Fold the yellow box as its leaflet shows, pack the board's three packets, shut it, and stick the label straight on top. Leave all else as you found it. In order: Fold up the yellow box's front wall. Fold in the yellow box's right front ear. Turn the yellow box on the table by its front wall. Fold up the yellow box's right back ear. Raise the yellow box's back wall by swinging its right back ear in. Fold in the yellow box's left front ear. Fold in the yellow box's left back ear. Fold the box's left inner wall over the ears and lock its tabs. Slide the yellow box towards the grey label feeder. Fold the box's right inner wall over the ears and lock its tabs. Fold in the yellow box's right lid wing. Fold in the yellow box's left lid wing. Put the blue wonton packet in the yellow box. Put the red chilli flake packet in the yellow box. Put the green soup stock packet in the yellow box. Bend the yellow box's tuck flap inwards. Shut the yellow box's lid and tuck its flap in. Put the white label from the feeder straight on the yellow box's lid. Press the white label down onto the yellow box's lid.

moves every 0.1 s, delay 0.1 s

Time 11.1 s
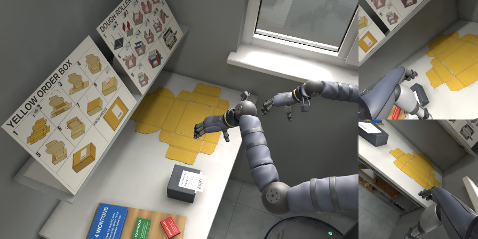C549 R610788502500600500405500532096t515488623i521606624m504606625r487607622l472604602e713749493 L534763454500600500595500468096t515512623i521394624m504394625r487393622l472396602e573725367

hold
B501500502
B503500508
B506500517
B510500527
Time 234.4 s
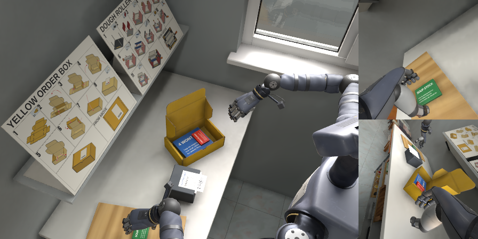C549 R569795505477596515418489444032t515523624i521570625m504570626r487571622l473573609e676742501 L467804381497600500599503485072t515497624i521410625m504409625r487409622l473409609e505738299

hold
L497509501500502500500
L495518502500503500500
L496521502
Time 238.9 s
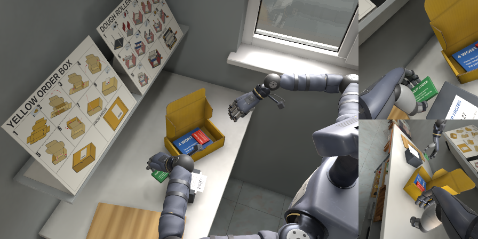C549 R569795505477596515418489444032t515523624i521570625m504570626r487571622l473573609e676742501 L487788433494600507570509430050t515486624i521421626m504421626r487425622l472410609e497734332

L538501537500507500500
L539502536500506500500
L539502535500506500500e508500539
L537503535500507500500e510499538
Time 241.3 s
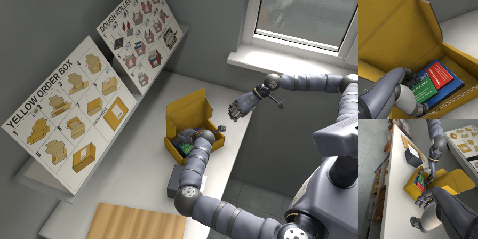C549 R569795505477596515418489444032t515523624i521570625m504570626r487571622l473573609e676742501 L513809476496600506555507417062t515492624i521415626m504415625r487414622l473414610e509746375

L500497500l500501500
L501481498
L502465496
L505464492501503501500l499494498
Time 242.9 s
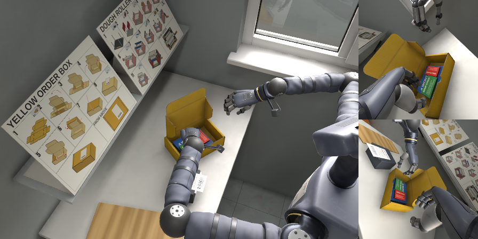C549 R560774495473594523404476484032t515523624i521570625m504570626r487571622l473573609e674739502 L514789462489598517493517402033t515478624i521431625m504430625r488430622l473426609e499731353

R483474491499517505500e472500508 L490497496499518504500t500494499i500503500m500502500
R480475494498518506500 L490497496500518504500t500501500i500499500m500499500
R478478496498518506500 L490500495500518504500t500502500m500499500
R475479500499517506500 L490498495500518504500
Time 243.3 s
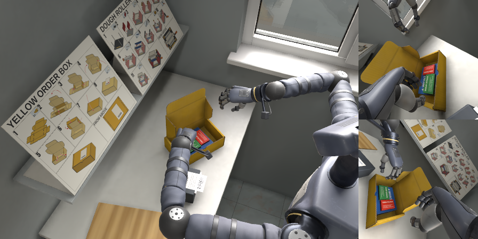C549 R551761490472592529407467514032t515523624i521570625m504570626r487571622l473573609e662740506 L509788459488597520463514408027t515474624i521433625m504431625r488430622l472428609e499731350

R473480504499517506500 L491499495499518504500
R472482506498517505500 L492499496499518504500
R471482507498517505500 L493500497500518504500
R471482507499517506500 L493501498500517505500
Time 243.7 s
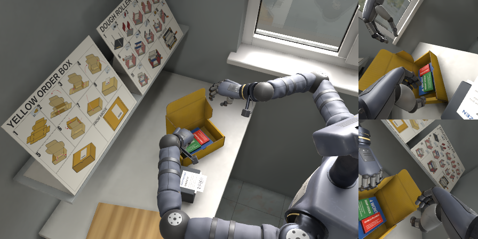C549 R540754492472590533415461535032t515523624i521570625m504570626r487571622l473573609e642742507 L506787458488597522441511420030t515476624i521431625m504431625r488430622l472428609e499737351

R471482507499517506500e458493494 L493502498500517505500
R471484508499517506500e458491491 L494504499500517506500
R470486509498516505500t500499500i500501500m500501500r500501500l500501500 L495507501501517507500
R467492513493510499500 L498509503502517507500
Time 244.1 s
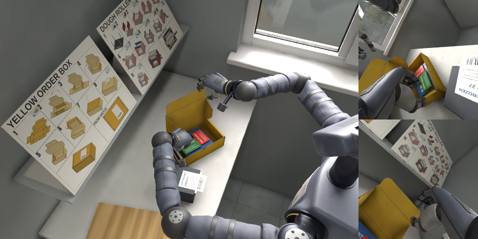C549 R526745496474589538433455560032t515523624i521570625m504570626r487571622l473573609e623739504 L502789457487596526420505441030t515476624i521431625m504431625r488430622l472428609e500741355

R467498517489503493500 L499510503501515507500
R480501512492500495500 L499507502500509504500
L500502501
R501499500
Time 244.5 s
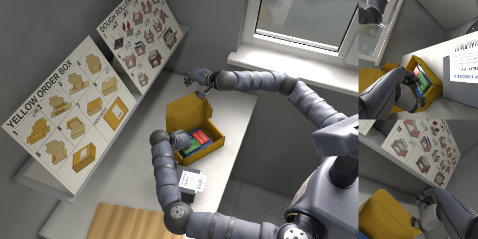C549 R515744501482594529435467568034t515522624i521571625m504571626r487572622l473574609e610737499 L501792458485594530410500456030t515476624i521431625m504431625r488430622l472428609e502743360

hold
hold
hold
L499501500
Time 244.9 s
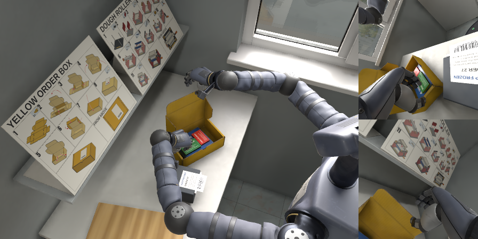C549 R515744501481594529435466568034t515522624i521571625m504571626r487572622l473574609e610737499 L502792458485594530410499456030t515476624i521431625m504431625r488430622l472428609e502743360

hold
L500500500
hold
hold
R501510500503500501500 L500507500t500497500i500504500m500504500r500504500l500504500e500500500
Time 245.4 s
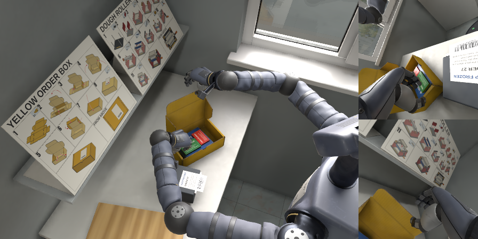C549 R515744501481594529435466568034t515522624i521571625m504571626r487572622l473574609e610737499 L501792458485594530410499456030t515476624i521431625m504431625r488430622l472428609e502743360

R502519499506500503500t500504500i500496500m500495500r500495500l500497500 L501514500t500496500i500505500m500505500r500505500l500505500
R502520499505500504500t500505500i500495500m500494500l500496500 L501516500i500505500m500505500r500505500l500505500
R501515499504499503500t500505500i500495500m500494500r500494500l500496500 L500516500t500496500i500505500m500505500r500505500l500505500
R500512499504500502500t500504500i500495500m500494500r500494500l500495500e506505502 L500516500i500505500m500505500r500505500l500506500
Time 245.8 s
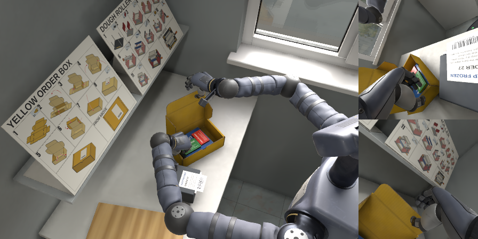C549 R515750501478591535436460566028t515525624i521568625m504568626r487569622l473572609e612741500 L502797458485594530410499456022t515472624i521435625m504435625r488435622l472433609e502745360

R500510500503500502500t500504500i500495500m500494500r500494500l500495500 L501515500t500497500i500505500m500505500r500505500l500506500
R500507499502500502500t500504500i500495500m500494500r500494500l500495500 L501511500t500497500i500506500m500505500r500505500l500506500
R501505499502500501500t500504500i500495500m500494500r500494500l500495500 L500507500t500496500i500506500m500505500r500505500l500506500
Rt500504500i500495500m500494500r500494500l500494500 L500503500t500496500i500506500m500505500r500505500l500506500
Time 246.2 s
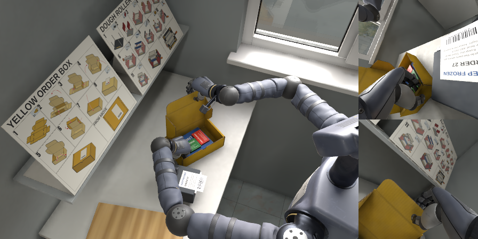C549 R515755501475589539437455563016t515530624i521562625m504560626r487562622l473566609e614743500 L502803458485594530410499456013t515469624i521441626m504441625r487441622l472440609e503748361

Rt500504500i500494500m500494500r500494500l500494500 Lt500496500i500501499m500505499r500505500l500505500
Rt500504500i500494500m500494500r500494500l500494500 L500502500t500499500i500503499m500501500r500507500l500505500
Rt500505500i500494500r500495500l500494500 L500504500t501487496i499509497m500502498
Rt500505500i500494499m500497499l500494500 L500507500t502476490i499516494m500506497
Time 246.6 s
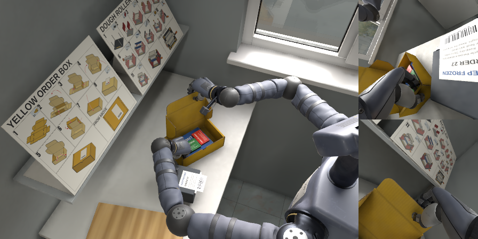C549 R516755501475588540438454563005t515535624i521556626m504553626r487554622l473559610e615744501 L502804458485594530410499456007t515467625i521444626m504446625r487447622l472447610e503749361

Rt500507498i500495498m500498499r500494499l500492500 L500510499t504467485i498519492m501508496r501505498
R502502497503500502500t502519492i499489495m501495497 L500510499r501506497
R504503494506500504500t503530485i499485492m501492495 Lt504468485i497519492l500501500
R505503491510500506500t504532483i499484492m501492495r502495498l501497499 Lm500507497
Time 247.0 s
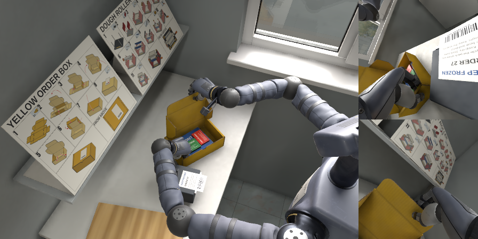C549 R516755500474587541438452562000t516537625i521553625m504550625r487549622l472551610e615744501 L502805459484594531410500456004t516465624i524446626m505447624r487449622l472449610e503750361

R505503491513500509500t503531484i498484492m500491495
R504504493514500510500t502531485i495484493m500491496
R502505497515500510500m501493497 L500508500499500500500
R500506499516500510500e503509499
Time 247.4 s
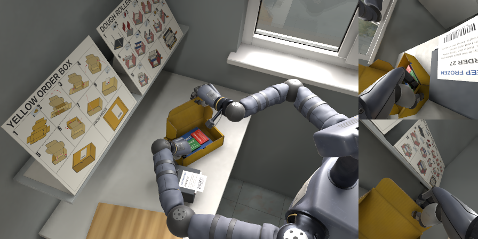C549 R518756497464575556445435552000t518537624i527551624m503548624r488548622l473550610e617748501 L502805458484594531410499456003t514465624i516446626m504447625r487449622l472450610e503750361

R499508501516500510500e501508498 Li503520491
R498509502516500510500i491484492l500498499
R498511503516501511500
R498513504516501511500i492483491l501497499 L500509499
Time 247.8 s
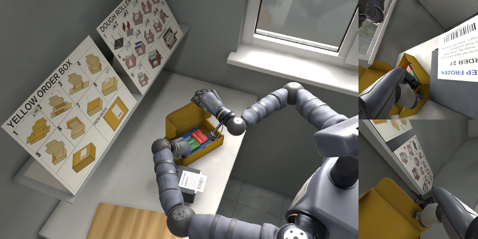C549 R519757496453553571457417534000t518537624i527551625m505549625r488548622l473550610e619752500 L502805459484594531410499456003t515465624i521446626m504447625r487449622l472450610e503750361

R497515505516501510500
R497518506516501510500m499492495r501494497l502496498e496511495
R497522507516500510500
R496524507513500508500
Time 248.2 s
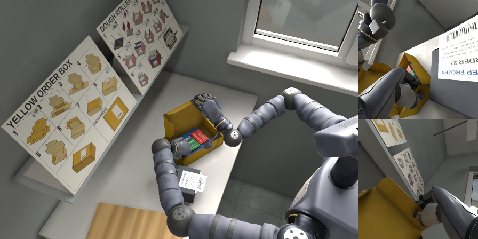C549 R518761497447526581472405512000t518539624i524552625m505550625r488548622l473550610e618758498 L502805459484594531410499456003t516465624i522446626m504447625r487449622l472450610e503750361

R496524508509501505500t500529485m502491495l501499499
R496522509506501504500l499501500
R496519509504501503500
R497513507
